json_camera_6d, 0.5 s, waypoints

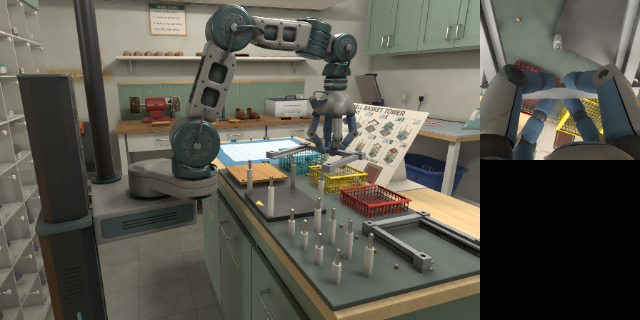R 252 -32 871, 1 96 27, 4 -27 96, 23, tips 0 -20 156, 20 0 156, 0 22 157, -22 0 157. Base. Camera 391, -1 -96 -26
{"arm": {"position": [0.252, -0.032, 0.871], "rotation": [-0.999, -0.002, 0.038, 0.037, -0.272, 0.962], "gripper": 0.023, "thumb": [0.000, -0.020, 0.156], "index": [0.020, 0.000, 0.156], "middle": [0.000, 0.022, 0.157], "ring": [-0.022, 0.000, 0.157]}, "base": [0.000, 0.000, 0.000]}

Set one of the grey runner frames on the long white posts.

{"arm": {"position": [0.201, -0.030, 0.922], "rotation": [-0.894, -0.113, 0.434, 0.448, -0.234, 0.863], "gripper": 0.009, "thumb": [0.000, 0.004, 0.142], "index": [-0.013, 0.000, 0.134], "middle": [0.000, -0.013, 0.133], "ring": [0.013, 0.000, 0.134]}, "base": [0.000, 0.000, 0.000]}
